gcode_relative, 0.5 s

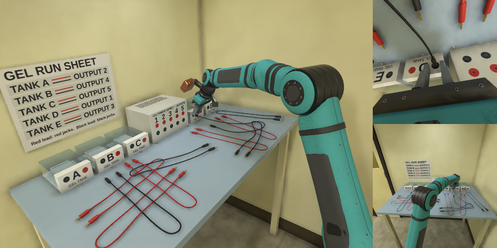R 792 -537 63, 49 -11 -86, 21 98 0, 26. Camera 259 506 505, 46 -80 -40, -88 -47 -7

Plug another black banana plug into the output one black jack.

G91 G1 X-90.5 Y20.9 Z2.8 A0.5 B1.9 C-4.5 S25.5
